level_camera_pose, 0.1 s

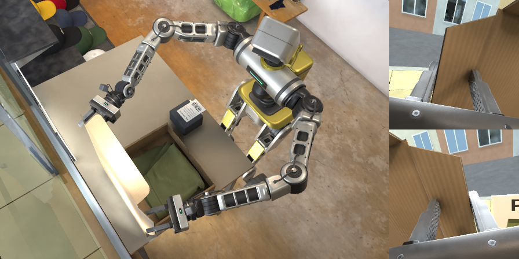R -336 1082 582, -58 -1 -82, -82 1 58, 43. L -92 1082 245, -96 -1 -28, -28 0 96, 44. Base. Camera 1403, 5 88 47, 100 -5 0
R416771395442499418418501558043 L477771311404499472472500596044 B500500500

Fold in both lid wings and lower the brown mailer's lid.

R418770396437500422422500563038 L477770313406500465465500594038
